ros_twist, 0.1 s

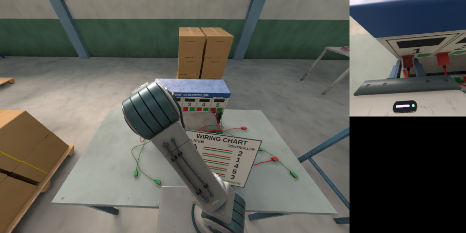R 610 275 235, 60 -1 -80, -2 -100 0, 34. Base. Camera 5 152 767, 71 1 -70, 1 -100 0

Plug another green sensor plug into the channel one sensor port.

twist: {linear: {x: -0.044, y: 0.002, z: 0.081}, angular: {x: 0.00, y: 0.00, z: 0.00}}
gripper: {position: 0.034}
cmd_vel: {linear: {x: 0.000, y: 0.000}, angular: {z: 0.00}}
